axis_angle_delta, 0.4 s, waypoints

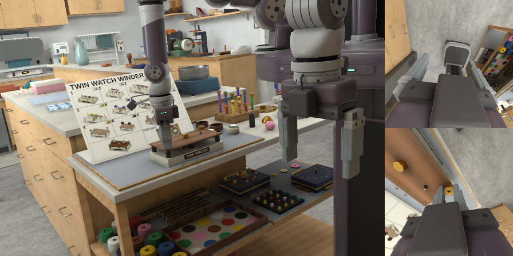R 319 -408 82, 0 0 -100, 43 90 0, 24. L 405 174 195, 0 0 -100, 0 -100 0, 94. Base. Camera 842 469 401, -56 -79 -26, -79 60 -10

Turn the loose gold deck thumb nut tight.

right position: 0.0 0.0 0.0; rotation: 0.56 0.83 -0.01 0.1; gripper: 3.6
left position: 0.0 0.0 0.0; rotation: -0.79 -0.61 0.00 0.1
